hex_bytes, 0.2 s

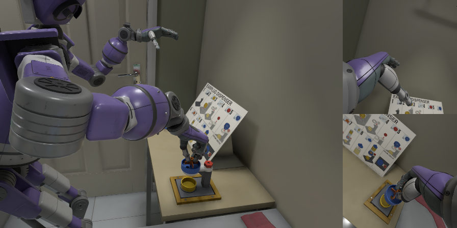R 87 394 559, 1 100 2, 93 -2 37, 5, tips 15 38 124, 24 58 125, 6 57 125, -10 42 58. L -17 80 1060, 70 41 -58, -71 52 -48, 96, tips 15 12 123, 21 -106 124, 4 -106 125, -13 -107 122. Base. Camera 532, 2 40 92, 100 -6 0

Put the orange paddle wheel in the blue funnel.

7FF7FA83B800800800FFF800800800800800800800800800800800800800800800800800800000800800800800800800800800800800800800800800800
